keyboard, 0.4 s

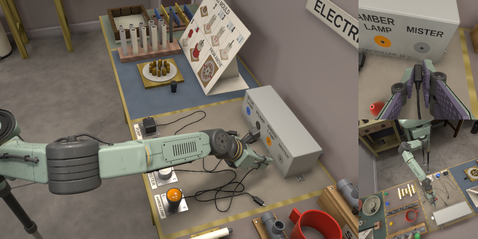R 265 781 596, 71 65 26, 41 -9 -91, 13. Base. Camera 849, 1 71 70, 100 -1 0

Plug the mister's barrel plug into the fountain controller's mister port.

> d13 r2 w6 e5 l1 x13
